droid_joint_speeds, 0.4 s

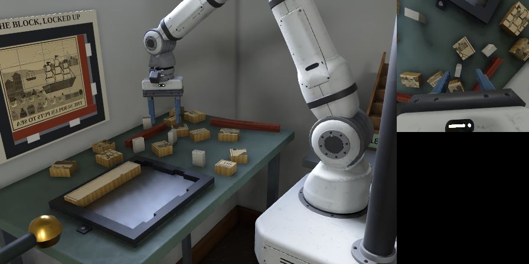R joints -5 21 105 0 55 -122, 556 43 83, -1 1 -100, 80 60 0, 62. Torso joints 359. Base. Camera -201 803 461, 60 -71 -37, -78 -63 -4

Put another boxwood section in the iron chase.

[0.37, 0.15, -0.16, 0.01, 0.02, -0.90, 0.44, 0.000, 0.000, 0.000, 0.000]
